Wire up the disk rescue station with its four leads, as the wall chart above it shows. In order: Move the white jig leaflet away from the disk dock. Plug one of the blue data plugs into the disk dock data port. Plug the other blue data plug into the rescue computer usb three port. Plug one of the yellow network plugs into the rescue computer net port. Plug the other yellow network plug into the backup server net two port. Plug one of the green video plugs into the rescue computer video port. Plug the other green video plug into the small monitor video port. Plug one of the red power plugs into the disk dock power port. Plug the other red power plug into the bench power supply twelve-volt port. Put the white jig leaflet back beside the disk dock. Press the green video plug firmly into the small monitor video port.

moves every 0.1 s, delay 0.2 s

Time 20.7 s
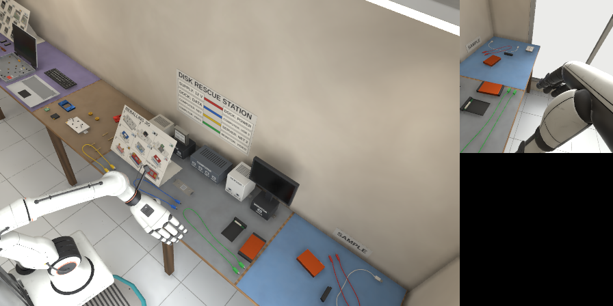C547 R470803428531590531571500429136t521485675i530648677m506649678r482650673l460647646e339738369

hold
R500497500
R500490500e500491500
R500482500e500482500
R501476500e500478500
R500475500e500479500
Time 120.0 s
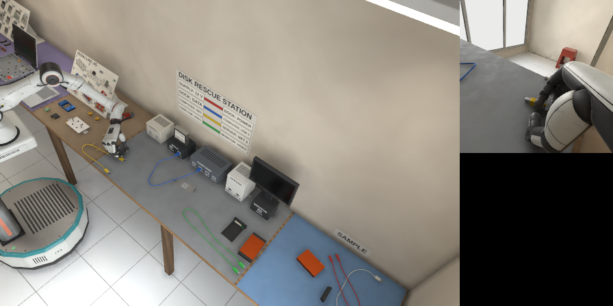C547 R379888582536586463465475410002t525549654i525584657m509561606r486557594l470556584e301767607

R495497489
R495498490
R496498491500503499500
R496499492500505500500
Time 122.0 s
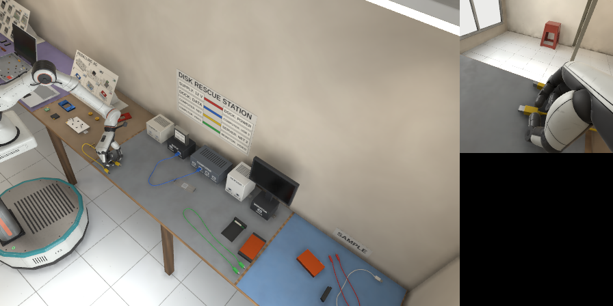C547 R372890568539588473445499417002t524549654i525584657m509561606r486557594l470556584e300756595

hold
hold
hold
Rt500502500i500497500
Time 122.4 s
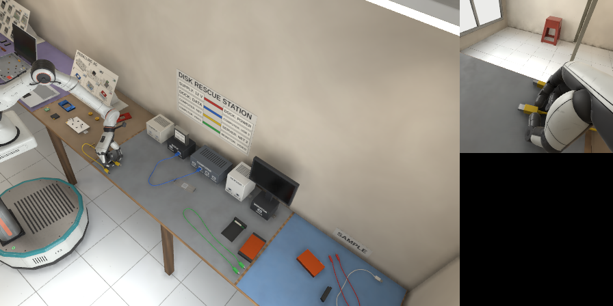C547 R372890568539588474445500417002t524549654i525584657m509562606r486557594l470556584e300756595

Rt500504500i500499500
Rt500504499i501496498m500500499
Rt502514493i503486492m500500496r500501497l500500497
Rt503523487i505477486m500499495r500500496l501500496
Rt504525485i505475484m500500495r500500496l501501496
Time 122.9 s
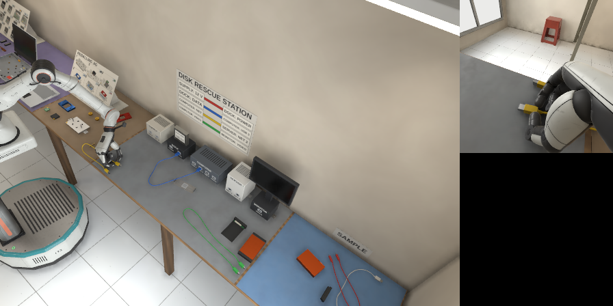C547 R372890568539588474445500417000t525551654i526583656m509562604r486557593l470556584e300756595

Rt504526485i506474484m500500495r500500496l501501496
Rm500500495r500500496
Rm500500496r500501496l501501497
Rm500500496r500501496l500501497
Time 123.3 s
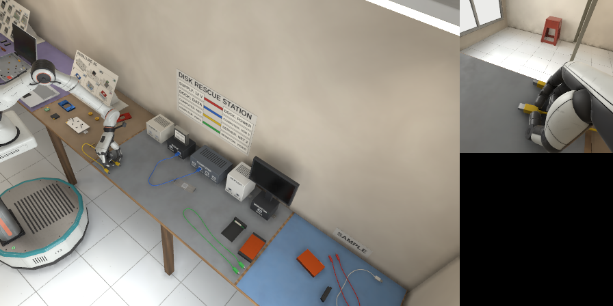C547 R372890568539588474445500417000t525552654i526582656m509561597r486557587l470557578e300756595

Rm500500496r500501496l500501497
Rm500501496r499501496l500501497
hold
Rt502520489i504480488
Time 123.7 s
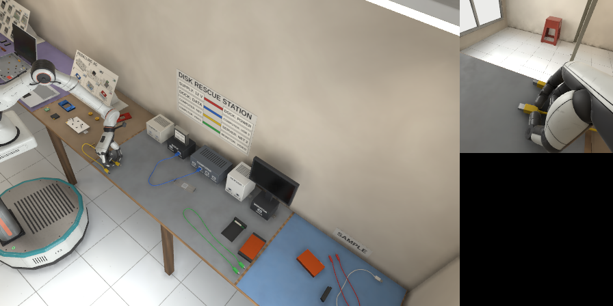C547 R372890568539588474445500417000t525552654i526582656m509562591r486558582l470558574e300756595

Rt501507497i502493497m500500501r500500501l500500501
Rt500499500i499500500m500499502
R500499499t500498500i498501500r501500501
R501500498
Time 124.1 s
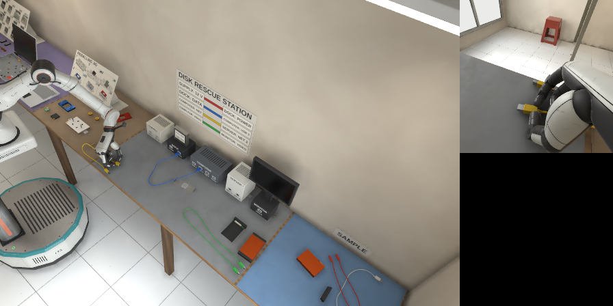C547 R372890568539588474445500417000t525551654i527583657m509562592r486558582l469559574e300756595

R502500498
R502500498
hold
Ri499500500
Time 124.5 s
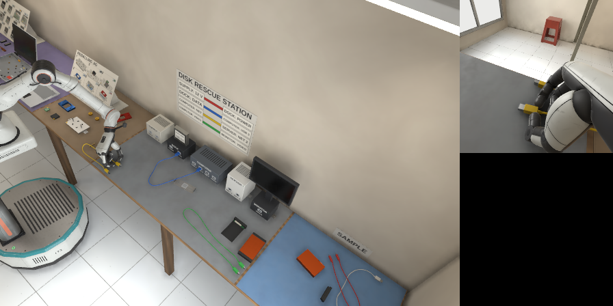C547 R373890568539588474445500417002t525549654i526583656m509561592r487558582l469559574e300756595

Rt500501500
hold
Rt500505499i500496499m500500513r499499511l501497510
Rt502515494i503486493m500500509r499499508l501497507
Rt503523488i505478487m500501501r499501501l501500501
Rt502518491i503482490m500500495r500500496l501501496
